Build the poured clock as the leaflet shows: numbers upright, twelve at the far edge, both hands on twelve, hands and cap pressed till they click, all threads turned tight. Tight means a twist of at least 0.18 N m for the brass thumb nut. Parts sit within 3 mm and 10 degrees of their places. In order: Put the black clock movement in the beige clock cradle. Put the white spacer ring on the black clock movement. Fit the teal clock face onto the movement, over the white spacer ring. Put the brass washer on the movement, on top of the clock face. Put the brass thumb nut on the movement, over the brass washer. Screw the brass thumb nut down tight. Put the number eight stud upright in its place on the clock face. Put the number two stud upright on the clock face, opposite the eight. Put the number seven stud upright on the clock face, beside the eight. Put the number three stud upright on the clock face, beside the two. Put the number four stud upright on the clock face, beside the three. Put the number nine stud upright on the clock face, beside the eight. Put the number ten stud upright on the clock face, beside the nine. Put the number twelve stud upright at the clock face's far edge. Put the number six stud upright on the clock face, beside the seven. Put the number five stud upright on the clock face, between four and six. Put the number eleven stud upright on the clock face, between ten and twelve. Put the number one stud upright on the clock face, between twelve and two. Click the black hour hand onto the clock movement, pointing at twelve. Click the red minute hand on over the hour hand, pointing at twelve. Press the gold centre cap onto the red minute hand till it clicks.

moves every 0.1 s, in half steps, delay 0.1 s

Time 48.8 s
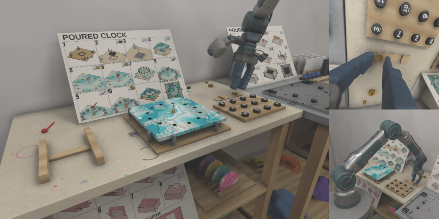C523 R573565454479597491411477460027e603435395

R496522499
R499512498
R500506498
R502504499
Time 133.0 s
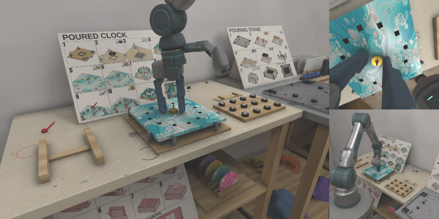C523 R513563392512599499599488493039e559428357

R496496515502388500496
R494498509502406500500
R491498502502430500500
R494500499502462500500
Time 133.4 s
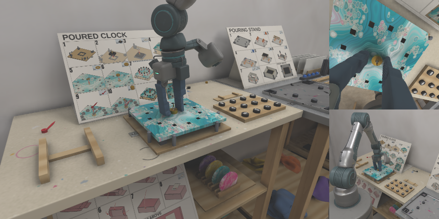C523 R512563395509599508574488566036e559427356

R497500497502488500465
hold
R500498498500500500500
hold
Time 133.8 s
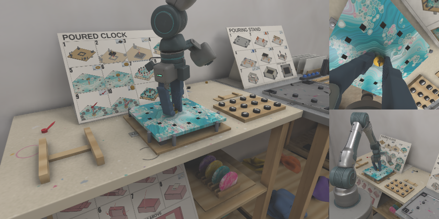C523 R511563395508599510562487578025e558427355

R502498499500504500500
R503498497500522500500
R505498495500544500500
R506498493500574502500
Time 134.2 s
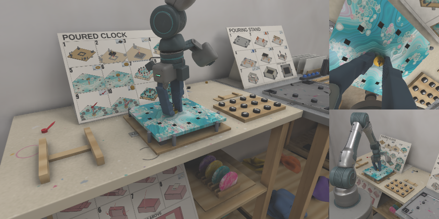C523 R511563394509599509569487571025e558427355

R507498489500598502500
R505498487500610500500
R503498486500614500500
R501498488500614502500
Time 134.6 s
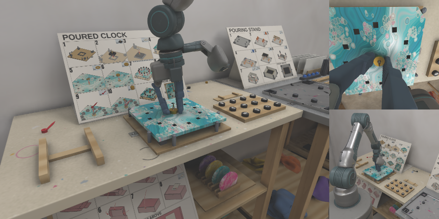C523 R512563392513599502599487507025e558428356

R499498489500614502500
R496498491498610500500
R496498493500604500500
R495498495500594502500
